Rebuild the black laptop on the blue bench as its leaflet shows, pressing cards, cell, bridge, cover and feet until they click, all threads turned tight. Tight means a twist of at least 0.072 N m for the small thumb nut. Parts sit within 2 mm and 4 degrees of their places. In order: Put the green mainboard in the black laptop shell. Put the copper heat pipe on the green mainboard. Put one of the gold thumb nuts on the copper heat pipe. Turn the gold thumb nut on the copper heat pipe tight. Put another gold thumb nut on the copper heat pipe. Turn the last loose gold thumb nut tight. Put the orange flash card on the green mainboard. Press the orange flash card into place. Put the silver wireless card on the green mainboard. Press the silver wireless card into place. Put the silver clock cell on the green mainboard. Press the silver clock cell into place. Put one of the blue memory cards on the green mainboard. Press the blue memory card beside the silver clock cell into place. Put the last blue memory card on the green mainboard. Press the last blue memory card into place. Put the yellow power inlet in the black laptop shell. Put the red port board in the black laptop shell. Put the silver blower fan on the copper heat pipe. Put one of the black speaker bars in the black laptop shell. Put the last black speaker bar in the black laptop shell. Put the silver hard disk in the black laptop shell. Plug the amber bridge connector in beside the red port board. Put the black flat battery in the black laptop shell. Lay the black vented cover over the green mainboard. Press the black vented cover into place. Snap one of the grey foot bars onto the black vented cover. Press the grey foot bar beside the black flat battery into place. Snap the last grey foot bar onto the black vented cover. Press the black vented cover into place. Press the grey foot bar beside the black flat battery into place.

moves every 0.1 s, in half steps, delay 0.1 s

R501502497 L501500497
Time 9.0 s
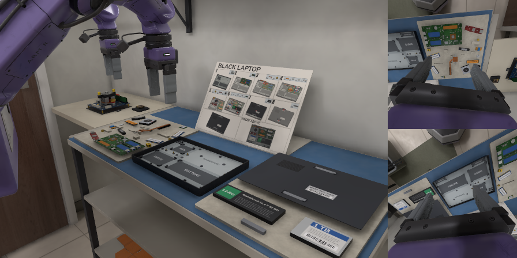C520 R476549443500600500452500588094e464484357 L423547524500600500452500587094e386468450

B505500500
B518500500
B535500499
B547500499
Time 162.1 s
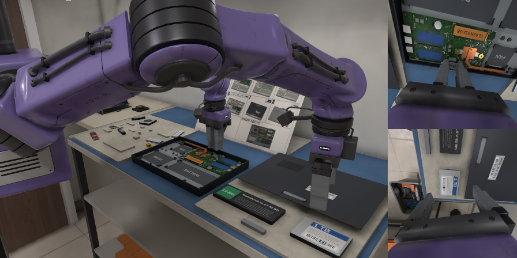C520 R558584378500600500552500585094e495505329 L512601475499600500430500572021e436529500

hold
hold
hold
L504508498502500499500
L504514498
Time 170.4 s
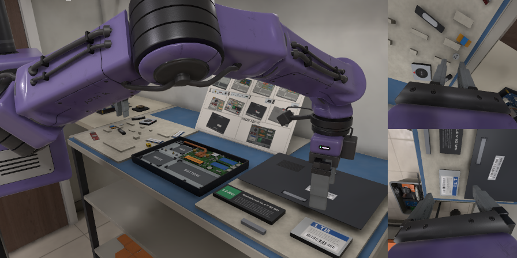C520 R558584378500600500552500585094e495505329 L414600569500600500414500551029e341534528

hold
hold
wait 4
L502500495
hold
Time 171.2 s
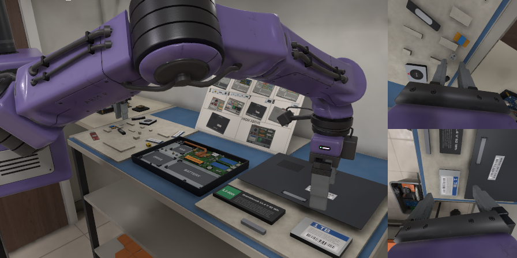C520 R558584378500600500552500585094e495505329 L414601569500600500414500550029e341534528

hold
hold
L499508494
L497516488
L494526485
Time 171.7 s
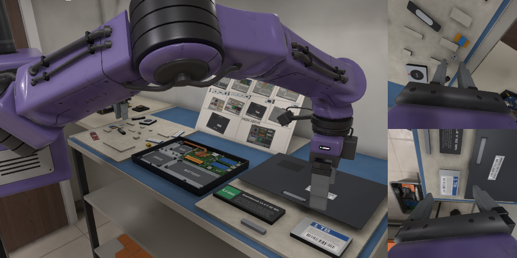C520 R558584378500600500552500585094e495505329 L414602568500600500414500550029e341535528

L494530485
L494530487
L497526493
L500518496
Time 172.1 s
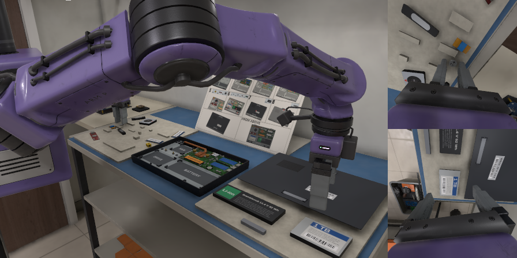C520 R558584378500600500552500585094e495505329 L413607567500600500414500551029e340535528

hold
hold
hold
hold
L500500496501500502485
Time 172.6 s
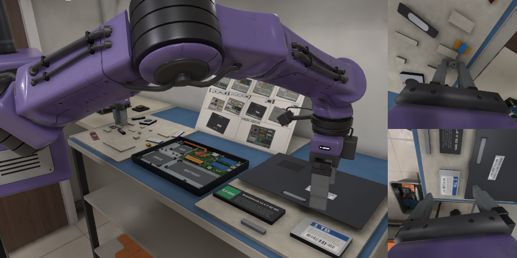C520 R558584378500600500552500585094e495505329 L413608567500600500414500550029e340535528

hold
hold
L501500497500500500500
L501494497500500500494
L501482497
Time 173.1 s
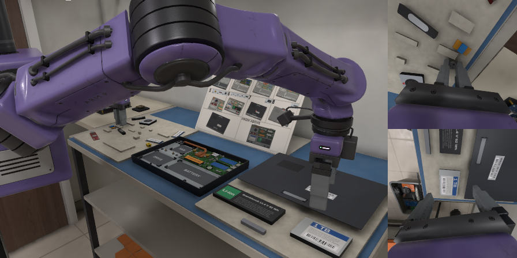C520 R558584378500600500552500585094e495505329 L413608567500600500414499551019e340535528

L503466497
L506452493
L512450484500506500500
L521458473500518500500
